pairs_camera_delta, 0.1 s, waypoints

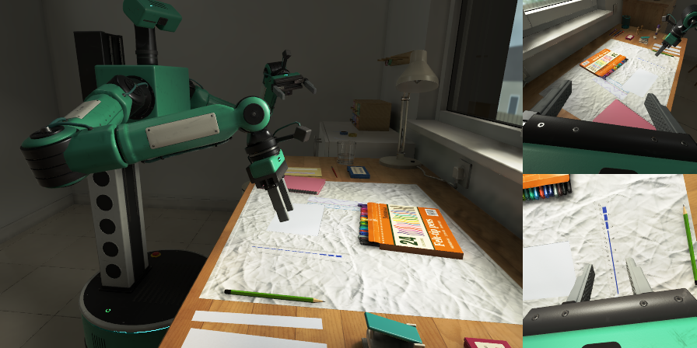R 50 76 717, 34 92 17, -23 25 -94, 48. L 129 -285 1209, 35 58 -73, -94 23 -27, 110. Camera 1102, 0 -96 -27

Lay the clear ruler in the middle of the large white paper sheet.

R: position x=+17 y=+35 z=+4 rotation rx=+0.0 ry=+0.0 rz=-0.4 grip=-48 | L: position x=+0 y=+0 z=+0 rotation rx=-0.1 ry=+0.0 rz=+0.0
